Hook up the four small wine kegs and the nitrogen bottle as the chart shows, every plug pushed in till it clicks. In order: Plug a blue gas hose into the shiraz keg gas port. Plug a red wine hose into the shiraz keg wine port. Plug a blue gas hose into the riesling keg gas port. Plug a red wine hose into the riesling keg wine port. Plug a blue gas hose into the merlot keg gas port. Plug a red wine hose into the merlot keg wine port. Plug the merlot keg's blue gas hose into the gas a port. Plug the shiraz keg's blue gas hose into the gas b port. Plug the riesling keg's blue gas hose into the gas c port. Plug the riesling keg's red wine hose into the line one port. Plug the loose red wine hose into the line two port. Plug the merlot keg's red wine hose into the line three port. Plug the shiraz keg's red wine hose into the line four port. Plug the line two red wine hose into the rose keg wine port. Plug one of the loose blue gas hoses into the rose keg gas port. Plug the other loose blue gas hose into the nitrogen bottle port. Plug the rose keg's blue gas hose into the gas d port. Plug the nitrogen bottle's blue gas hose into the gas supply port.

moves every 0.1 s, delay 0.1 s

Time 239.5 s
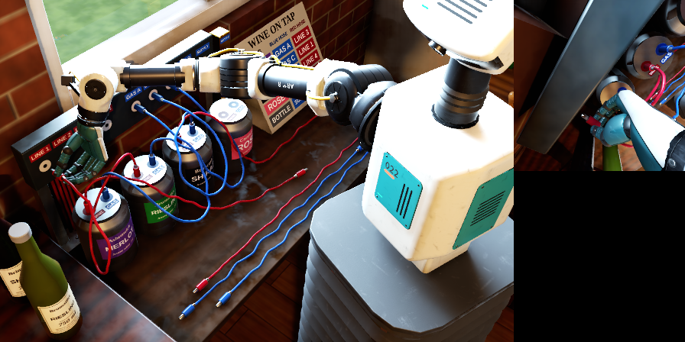C546 R394724465439542433530591530008t516535624i520560627m504557626r488552623l472551609e494681498

Rt501521492i500484494m501493497
hold
hold
Rt501522492
hold
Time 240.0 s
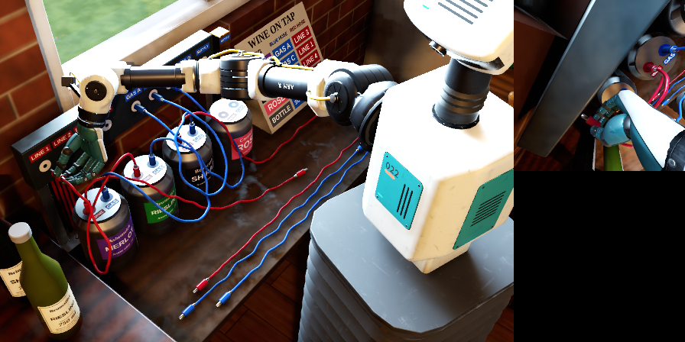C546 R394724465439542433530591530009t516535625i520560627m504557626r487552623l472551609e494681498

hold
R501498499
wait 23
R498498502502498502500
R495498505503497504500
R494499506
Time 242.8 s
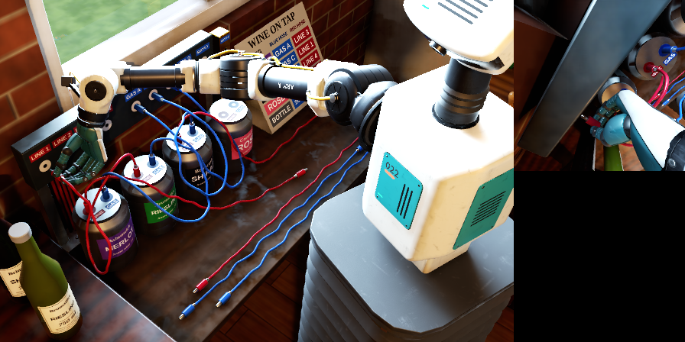C546 R393724465440543433528591532009t516534625i520559627m504557626r487552623l472551609e494682498

R495499505
R495498503
R496498503
R496498503
R497498503
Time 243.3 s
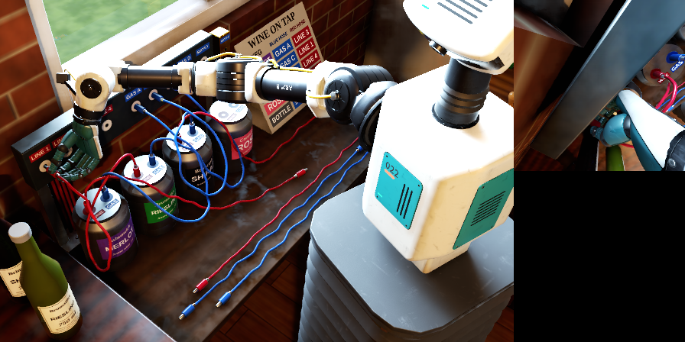C546 R390724468440542432526591533009t516534625i520559626m504557626r487552623l472551609e492682495

R498498502t501524491i500484494m500492497r501495498
Rt502527490i500482494
Rt502529488i499481493m500491496r501494497
Rt503531487i498480492
Rm501491496l500499500
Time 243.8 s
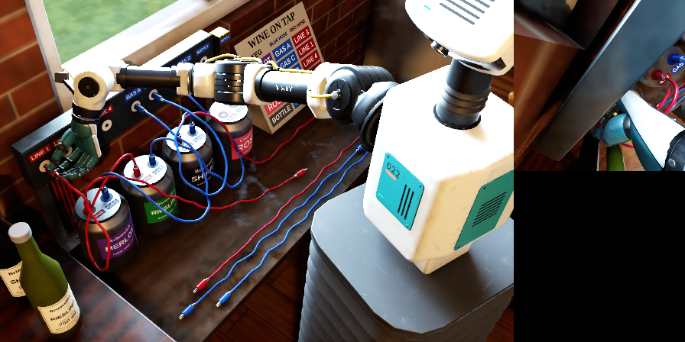C546 R390724468440542432526591533008t516534625i521559627m503556626r487551623l472551609e491682494

Rt504535484i499477491m501489495
R498498502t505540480i499475489m502488494r501494497
R496498504499501499500t505541479i499474489
R494498504499502498500i499474488m501487494
R495498504499502498500t504541478
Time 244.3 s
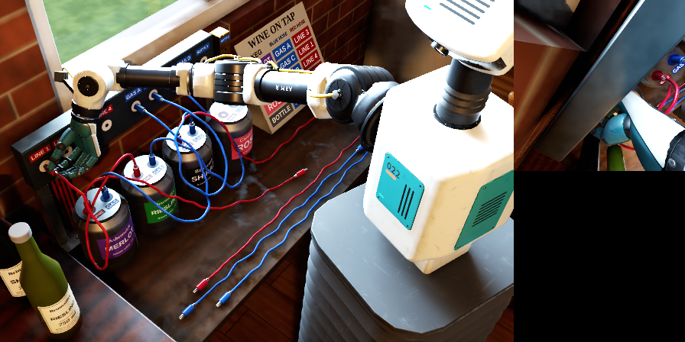C546 R389724469440542432527591532008t516534625i521559627m505556626r487551622l472551609e490682493

R496498503
R497499503t506542478i500473488r502494497l500499500
hold
hold
R497499503500501500500
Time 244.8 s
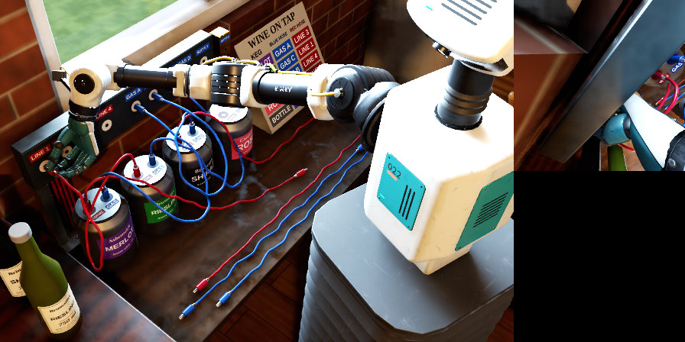C546 R388724469440542432529591531008t515535625i520559627m502556626r487551622l472550609e489682492

R495499504499501500500
R494499505499502499500
R493498505499502498500
R493498506499502499500
hold
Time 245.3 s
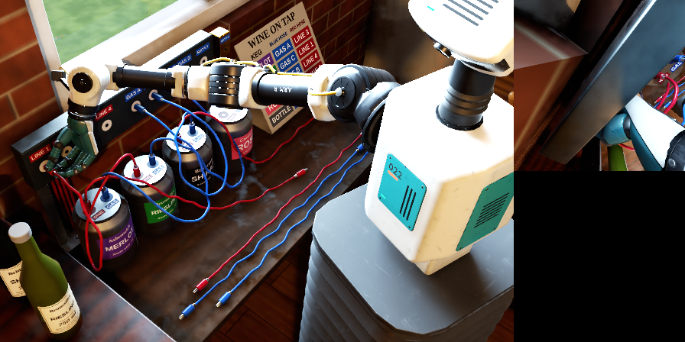C546 R388723469441542431531590529008t514535625i519559627m501556626r487551622l472550609e487682490

hold
hold
R492498507500501500500
R491498508500501499500
hold
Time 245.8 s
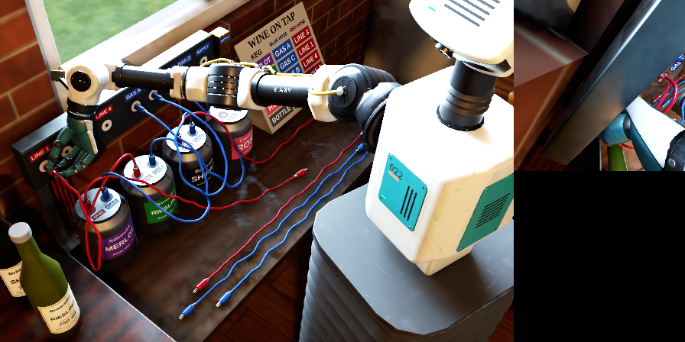C546 R387723470441542431532591528008t513535625i519559627m501557627r487551622l472550609e486681488

hold
R493498506500500500500
hold
hold
hold
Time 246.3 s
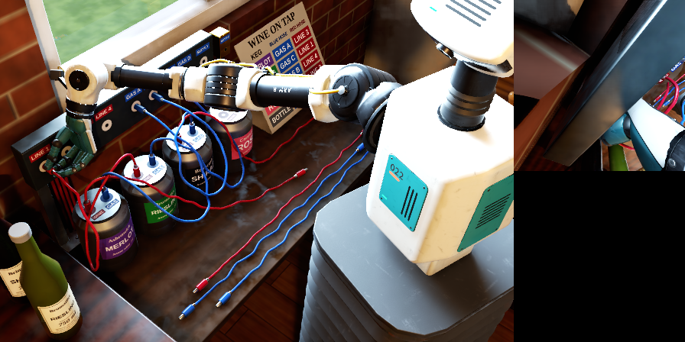C546 R387724470441542431532591528008t513535625i519559627m501557627r487552622l472550609e486682488

R498498502t507538481i500475489m503487493r501495497l500501501
R502498498500500500500t504521491i500488495m503495496r500503499l499507501
R504498499t502501498i501504499m502505499r500511500l499512501
R506496501t501493500i501509500m501509500r501509499l500514500
R511492505t501492500i501506498m501508499r501510499
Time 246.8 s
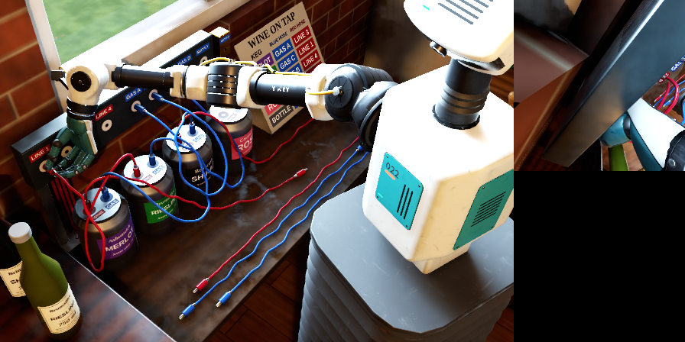C546 R388724470440542432532591528015t514533624i521563626m503562626r488560622l471561610e488682491

R517488510t502493500i501503499r500506500l501506499
R523485514t501496500m501501499l501504499
R526483514t501500500i500499500m500499500
R523478503501499500500t500501500
R517472491502497500500
